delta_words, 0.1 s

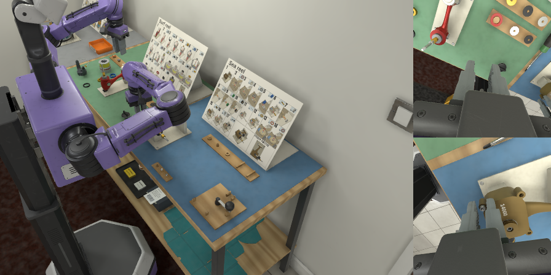R -270 928 1169, 0 100 0, 88 0 48, 15. L -388 786 1460, 0 100 0, 82 0 -57, 24. Base. Camera 1043, 0 67 74, 100 0 0

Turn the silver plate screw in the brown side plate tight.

R right 0 ccw 36 L right 0 B500500500
